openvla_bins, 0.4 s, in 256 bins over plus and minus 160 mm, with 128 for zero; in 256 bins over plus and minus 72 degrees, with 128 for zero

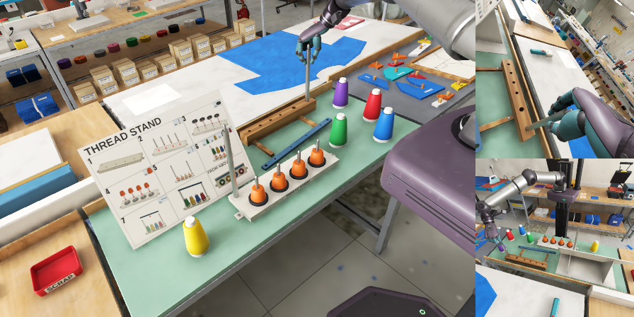R 258 -357 1120, 12 76 64, -96 -9 28, 8, tips 14 35 124, 23 58 125, 7 58 125, -10 42 56, -22 42 51. Base. Camera 690, -11 -76 -64

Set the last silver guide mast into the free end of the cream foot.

126 113 115 128 128 128 0 128 128 128 128 128 128 128 128 128 128 128 128 128 128 128 128 128 128
